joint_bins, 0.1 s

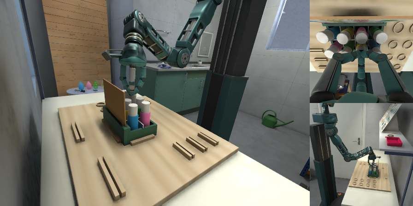R joints -22 23 99 34 -96 134, 470 221 1008, 1 1 -100, -18 -98 -1, 0, tips 0 -9 151, 6 4 151, -6 4 151. Torso joints 791. Base. Camera 536 728 1158, -27 -89 -35, -96 27 8

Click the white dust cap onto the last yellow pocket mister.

128 128 127 128 128 128 5 128 128 128 129 128 128 127 128 128 128 128 128 128
